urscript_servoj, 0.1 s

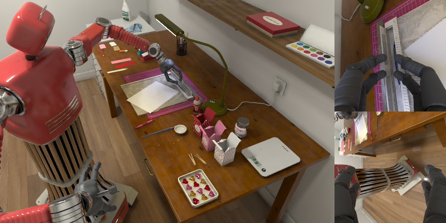R joints 60 54 -33 87 117 -106 86, 489 -290 992, -21 71 -67, 55 -49 -68, 126, tips 18 -74 147, 18 74 147, -18 74 147, -18 -74 147. L joints 100 106 -116 98 -78 28 -170, 435 639 819, 67 -6 -74, -67 -49 -56, 14, tips 18 15 147, 18 -15 147, -18 -15 147, -18 15 147. Torso joints 368. Camera 874 -664 1712, -28 71 -64, 94 35 -2
servoj([1.0522, 0.9455, -0.5673, 1.5143, 2.0335, -1.8438, 1.5060]) # right
rq_move(0) # right
set_thumb([0.018, -0.074, 0.147]) # right
set_index([0.018, 0.074, 0.147]) # right
set_middle([-0.018, 0.074, 0.147]) # right
set_ring([-0.018, -0.074, 0.147]) # right
servoj([1.7409, 1.8427, -2.0212, 1.7164, -1.3637, 0.4869, -2.9634]) # left
rq_move(227) # left
set_thumb([0.018, 0.015, 0.147]) # left
set_index([0.018, -0.015, 0.147]) # left
set_middle([-0.018, -0.015, 0.147]) # left
set_ring([-0.018, 0.015, 0.147]) # left
set_torso([0.368])

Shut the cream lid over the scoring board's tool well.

servoj([1.7369, 1.8565, -1.9833, 1.7310, -1.3785, 0.5204, -2.9460]) # left
set_ring([-0.018, 0.016, 0.147]) # left
